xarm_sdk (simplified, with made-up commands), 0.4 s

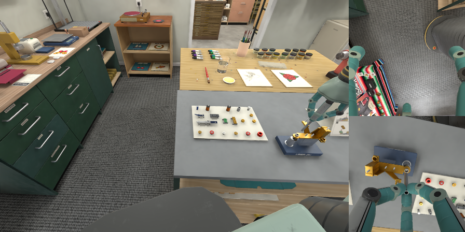R 296 -614 192, 0 0 -100, 65 76 0, 3, tips 0 -10 146, 8 4 146, -8 4 146. L 335 442 398, 0 0 -100, 0 -100 0, 142, tips 0 82 147, 71 -41 147, -71 -41 147. Base. Head -18 45. Camera 99 -26 566, 67 -22 -71, -31 -95 0
right.set_servo_cartesian([295.6, -613.9, 191.6, 179.9, 0.0, 139.6])
right.set_gripper_position(15)
right.move_thumb(0.0, -10.2, 145.6)
right.move_index(7.9, 3.9, 146.3)
right.move_middle(-7.8, 4.0, 145.9)
left.set_servo_cartesian([334.6, 442.4, 397.6, 180.0, 0.1, 0.1])
left.set_gripper_position(850)
left.move_thumb(0.0, 82.0, 146.6)
left.move_index(71.1, -41.0, 146.5)
left.move_middle(-71.1, -41.1, 146.5)
base.move(0.0, 0.0, 0.0)
head.move(-18.1, 45.0)

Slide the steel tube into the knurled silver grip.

right.set_servo_cartesian([297.5, -616.0, 178.9, 180.0, -0.2, 139.6])
right.set_gripper_position(0)
right.move_thumb(0.0, -1.4, 140.9)
right.move_index(-5.0, -2.8, 138.4)
right.move_middle(3.3, -2.8, 138.9)
left.set_servo_cartesian([335.7, 442.4, 397.3, 179.9, 0.0, 0.1])
base.move(0.0, 0.1, 0.0)
head.move(-18.0, 45.0)
